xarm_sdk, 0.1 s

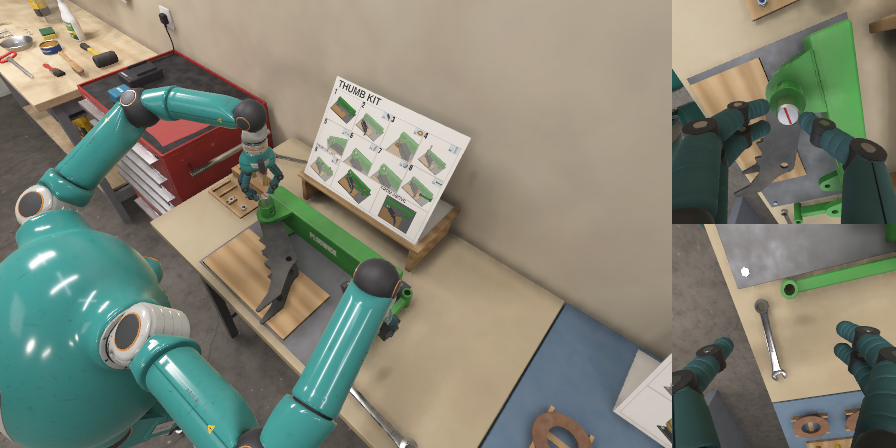R 359 -514 163, -1 0 -100, 98 -17 -1, 98, tips 0 -58 146, 12 57 147, -12 57 147. L 490 -43 189, -2 3 -100, 92 -40 -3, 27, tips 0 23 145, 12 -21 147, -12 -20 147. Base. Camera 81 -682 900, 49 44 -75, 67 -74 0
right.set_servo_cartesian([358.6, -513.5, 163.3, -179.6, -0.2, 80.0])
right.set_gripper_position(659)
right.move_thumb(0.0, -58.0, 145.7)
right.move_index(11.5, 56.6, 146.8)
right.move_middle(-11.5, 57.0, 146.7)
left.set_servo_cartesian([490.2, -43.2, 189.3, -178.6, -1.0, 66.4])
left.set_gripper_position(179)
left.move_thumb(0.0, 22.7, 145.3)
left.move_index(11.5, -21.3, 146.6)
left.move_middle(-11.5, -20.5, 146.8)
base.move(0.0, 0.0, 0.0)

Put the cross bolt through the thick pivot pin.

right.set_servo_cartesian([358.7, -513.3, 163.4, -179.6, -0.2, 80.0])
right.set_gripper_position(664)
right.move_thumb(0.0, -58.2, 145.7)
right.move_index(11.5, 57.0, 146.8)
right.move_middle(-11.5, 56.9, 147.2)
left.set_servo_cartesian([483.9, -28.6, 198.1, -178.9, -0.6, 53.8])
left.set_gripper_position(132)
left.move_thumb(0.0, 18.4, 143.7)
left.move_index(11.5, -17.6, 145.0)
left.move_middle(-11.5, -16.2, 145.3)
base.move(0.0, -0.1, 0.0)
